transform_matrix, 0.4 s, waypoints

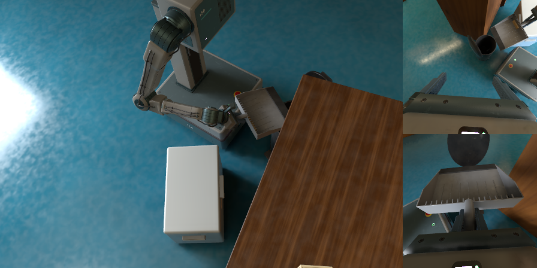R 383 -196 541, 36 61 -70, 86 -51 0, 22. L 441 386 958, 34 -27 -90, -83 -54 -15, 110. Camera 891 -876 2113, -35 29 -89, 80 59 -13
right matrix: 0.359 0.861 0.361 0.383 0.606 -0.509 0.611 -0.196 0.710 0.000 -0.705 0.541; gripper: 0.022
left matrix: 0.444 -0.828 0.343 0.441 -0.799 -0.539 -0.268 0.386 0.406 -0.155 -0.901 0.958; gripper: 0.110

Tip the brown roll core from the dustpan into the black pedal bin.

right matrix: 0.453 0.858 0.242 0.397 0.758 -0.514 0.401 -0.174 0.469 0.002 -0.883 0.532; gripper: 0.000
left matrix: 0.443 -0.828 0.344 0.441 -0.799 -0.539 -0.268 0.386 0.407 -0.156 -0.900 0.958
